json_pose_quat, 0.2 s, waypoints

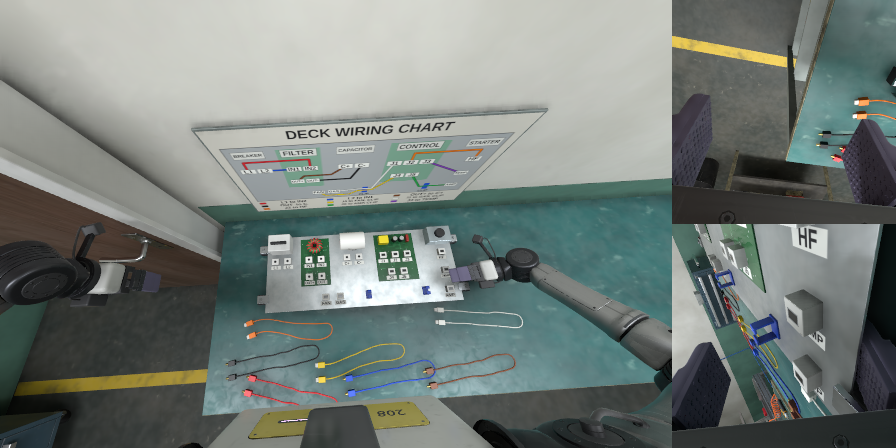R 291 -366 53, -5 89 -46, 7 -46 -89, 87. L 297 461 255, 0 1 -100, 0 -100 -1, 94. Base. Head -4 69. Camera 214 2 766, 36 -1 -93, -6 -100 -1
{"right": {"position": [0.291, -0.366, 0.053], "rotation": [0.519, -0.854, -0.041, 0.002], "gripper": 0.087}, "left": {"position": [0.297, 0.461, 0.255], "rotation": [0.005, -1.000, 0.000, 0.001], "gripper": 0.094}, "base": [0.000, 0.000, 0.000], "head": [-0.063, 1.201]}

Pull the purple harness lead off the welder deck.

{"right": {"position": [0.295, -0.377, 0.058], "rotation": [0.516, -0.856, -0.037, 0.000], "gripper": 0.094}, "left": {"position": [0.300, 0.451, 0.251], "rotation": [0.000, -1.000, 0.000, 0.000]}}
